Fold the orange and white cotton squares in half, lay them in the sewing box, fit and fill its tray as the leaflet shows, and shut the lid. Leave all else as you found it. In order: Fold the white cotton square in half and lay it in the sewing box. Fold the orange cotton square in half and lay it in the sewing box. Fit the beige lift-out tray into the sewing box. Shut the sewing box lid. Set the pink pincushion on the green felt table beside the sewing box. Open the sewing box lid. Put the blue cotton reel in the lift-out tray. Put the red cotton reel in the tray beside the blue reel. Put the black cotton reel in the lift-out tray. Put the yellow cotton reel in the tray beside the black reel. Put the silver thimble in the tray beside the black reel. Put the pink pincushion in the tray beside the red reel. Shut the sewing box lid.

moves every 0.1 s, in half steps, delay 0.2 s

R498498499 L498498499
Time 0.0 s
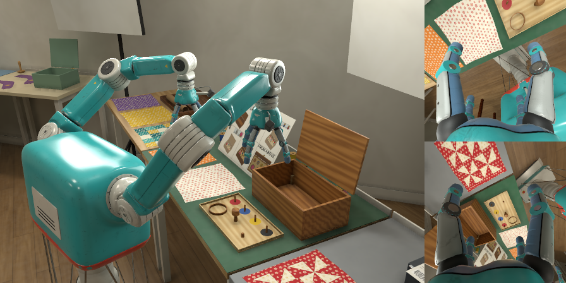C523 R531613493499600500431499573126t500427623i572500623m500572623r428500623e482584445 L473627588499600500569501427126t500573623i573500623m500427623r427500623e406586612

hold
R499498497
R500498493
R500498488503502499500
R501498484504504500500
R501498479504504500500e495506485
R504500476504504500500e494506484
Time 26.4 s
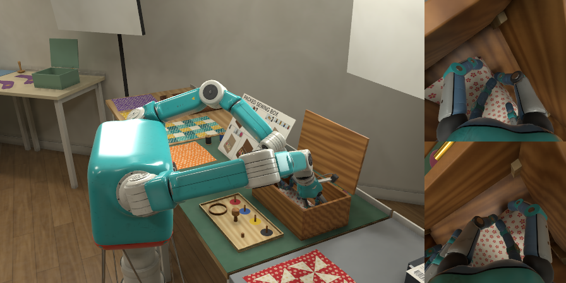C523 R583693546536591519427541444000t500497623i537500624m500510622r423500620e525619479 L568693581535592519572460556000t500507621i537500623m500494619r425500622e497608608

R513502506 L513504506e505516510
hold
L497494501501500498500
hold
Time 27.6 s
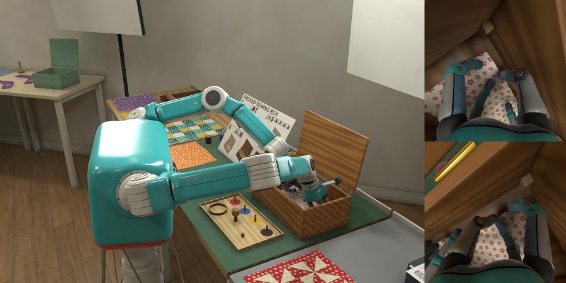C523 R589696549542588522430547446000t500497623i537500624m500510622r423500620e526623482 L573696583542588522570454555010t500514622i537500623m500491620r425500622e499613608

Lm500494501
Lm500494501
Lm500494501
hold
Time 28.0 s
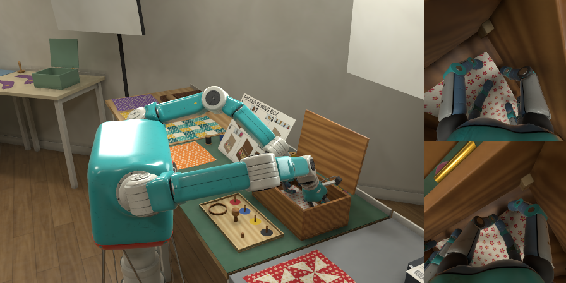C523 R589696549542588522430547446000t500497623i537500624m500510622r423500620e526623482 L573696583542588522570454555023t500521623i537500623m500485622r425500622e499613608

Lm500497501
Rt500496500m500503500
hold
Rt500496500
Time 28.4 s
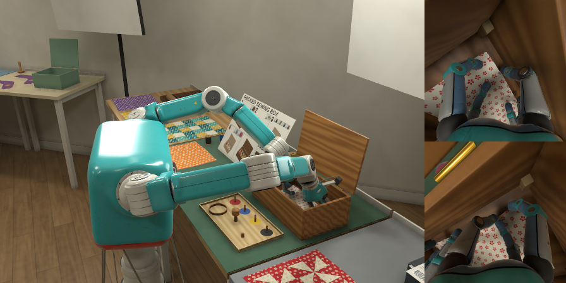C523 R589696549542588522430547446000t500497623i537500624m500510622r423500620e526623482 L573696583542588522570454555029t500521623i537500623m500479623r425500622e499613608

Rt500496500m500504500
Rt500496500m500504500
Rt500496499
Rt500496499m500505500
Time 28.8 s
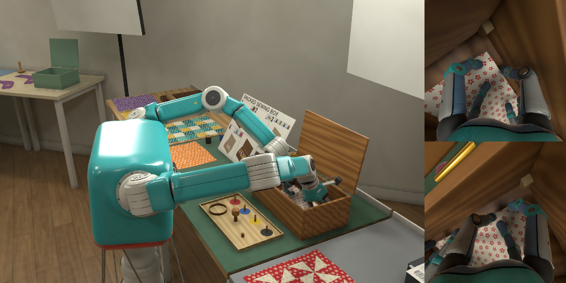C523 R589696549542588522430547446007t500493623i537500624m500512622r423500620e526623482 L573696583542588522570454555029t500521623i537500623m500479623r425500622e499613608

Rt500496499m500505501
Rt500494500m500505501
Rt500493501m500504501
Rt500492501
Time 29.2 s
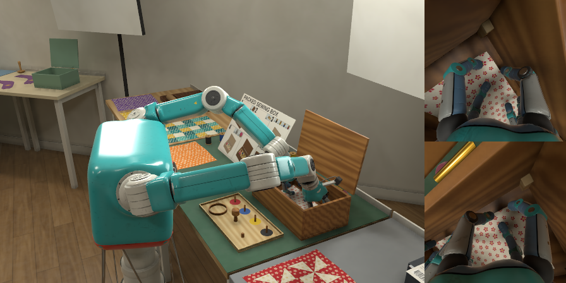C523 R589696549542588522430547446016t500488622i537500624m500517622r423500620e526623482 L573696583542588522570454555029t500521623i537500623m500479623r425500622e499613608

hold
Rm500501500
R498494499499500502500 L497492501499500502500
R496474500497500508500 L494474498496500507500
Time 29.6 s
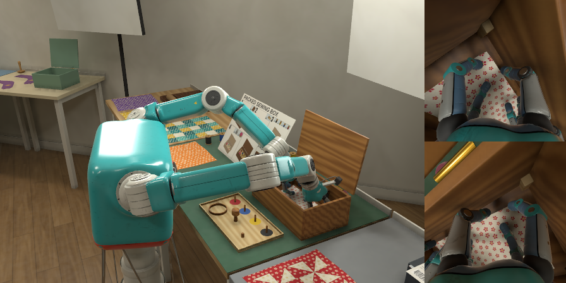C523 R589696548542588522430547446028t500479623i537500624m500521623r423500620e526623482 L573696583542588522570454555029t500521623i537500623m500479623r425500622e499613608

R489450498494500513500 L491450496494500513500
R483430494491500518500 L484430492492500519500
R474418488490500522500 L476416489490500522500
R467410485488500526500 L467410485488500526500
